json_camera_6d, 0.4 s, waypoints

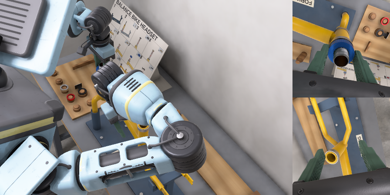R -42 91 1208, 30 70 65, -86 50 -14, 65. L -158 -106 1416, -2 69 73, -59 -59 55, 46. Base. Camera 1276, 2 -69 -73
{"right": {"position": [-0.042, 0.091, 1.208], "rotation": [0.422, 0.516, -0.746, -0.855, 0.500, -0.138], "gripper": 0.065}, "left": {"position": [-0.158, -0.106, 1.416], "rotation": [-0.804, 0.422, -0.418, -0.594, -0.590, 0.547], "gripper": 0.046}, "base": [0.000, 0.000, 0.000]}

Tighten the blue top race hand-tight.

{"right": {"position": [-0.042, 0.091, 1.208], "rotation": [0.422, 0.516, -0.746, -0.855, 0.500, -0.138], "gripper": 0.065}, "left": {"position": [-0.158, -0.106, 1.417], "rotation": [-0.991, -0.106, 0.081, 0.132, -0.722, 0.680], "gripper": 0.036}, "base": [0.000, 0.000, 0.000]}
